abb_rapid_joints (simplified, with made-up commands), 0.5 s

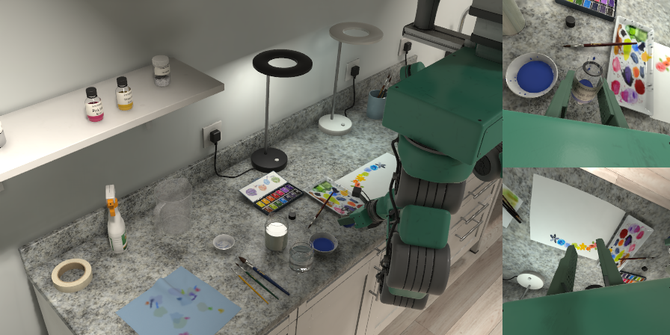R joints 20 -37 86 59 128 138 -105, 396 -376 204, 0 0 -100, -54 84 0, 33. L joints -57 -36 54 67 116 74 49, 372 -67 62, 73 0 -68, -1 -100 0, 38. Torso joints 575. Base. Camera -364 1072 1198, 58 -57 -58, -69 -72 1
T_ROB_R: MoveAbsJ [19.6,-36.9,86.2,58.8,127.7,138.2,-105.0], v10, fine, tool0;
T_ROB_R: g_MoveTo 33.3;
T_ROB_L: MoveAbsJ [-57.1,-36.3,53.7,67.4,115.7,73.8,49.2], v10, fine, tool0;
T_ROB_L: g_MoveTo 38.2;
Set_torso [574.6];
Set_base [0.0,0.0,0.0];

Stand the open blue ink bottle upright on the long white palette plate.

T_ROB_R: MoveAbsJ [19.6,-37.0,86.2,58.8,127.7,138.3,-105.0], v10, fine, tool0;
T_ROB_L: MoveAbsJ [-64.0,-7.3,37.5,45.9,89.9,71.1,73.0], v300, fine, tool0;
T_ROB_L: g_MoveTo 30.0;
